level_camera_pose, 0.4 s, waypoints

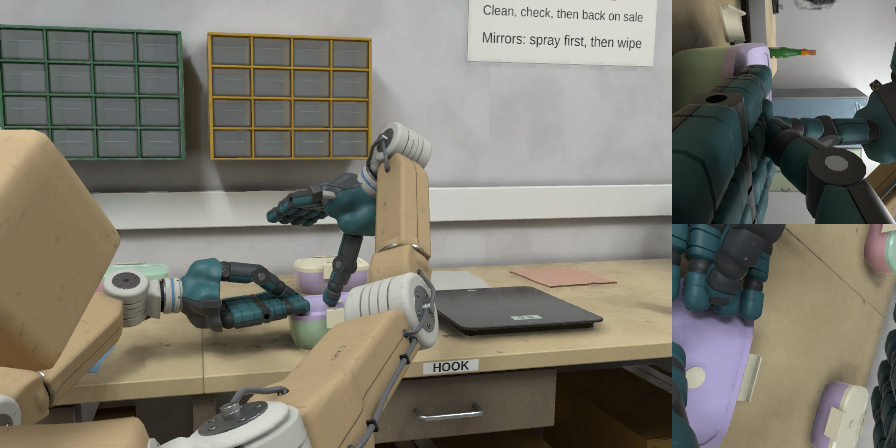R -43 202 1170, -57 71 41, -41 -68 60, 156, tips 0 -95 181, 43 93 184, 14 93 184, -14 93 184, -43 93 184. L -95 262 1121, 94 3 35, 3 -100 0, 0, tips 0 -11 181, 43 -20 197, 14 -20 197, -14 -20 197, -43 -20 197. Camera 1245, 0 13 99, 100 0 0
R489551542443571541459432560156t500500500i500500500m500500500r500500500l500500500 L476565530594503535503400500000t500500500i500500500m500500500r500500500l500500500

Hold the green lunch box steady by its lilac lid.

R490552541443571541459432561156t500497499 L476571531594505535505400502000t500471478i500505499m500504499r500504499l500525492
